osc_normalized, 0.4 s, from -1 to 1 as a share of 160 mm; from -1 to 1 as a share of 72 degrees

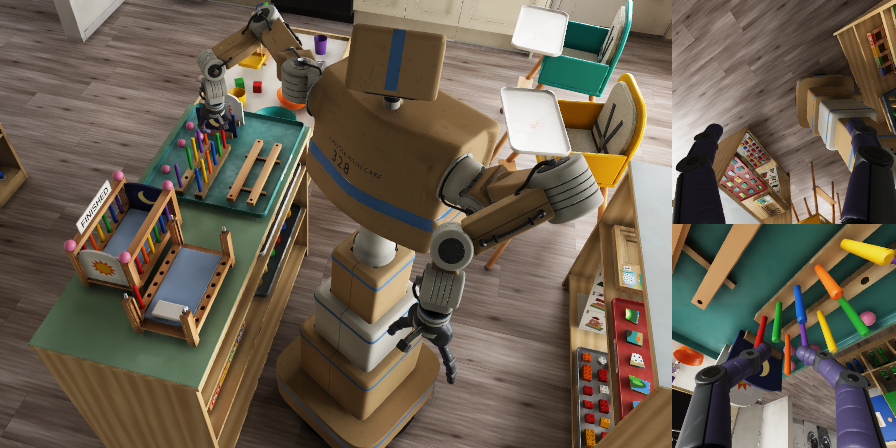R 29 -696 166, -10 -32 -94, 96 -29 -1, 26, tips 0 -22 146, 0 21 147. L 324 373 414, 0 0 -100, 0 -100 0, 126, tips 0 75 146, 0 -74 147. Base. Camera 861 604 1439, -49 -43 -76, -69 72 4

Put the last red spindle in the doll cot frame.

[-0.283, -0.186, -0.041, -0.002, -0.005, -0.125, 0.59, 0.000, 0.000, 0.000, 0.000, 0.000, 0.000, 0.000, -0.002, 0.001, 0.000, 0.000, 0.000, -1.00, 0.000, 0.000, 0.000, 0.000, 0.000, 0.000, 0.000, 0.000, 0.000]
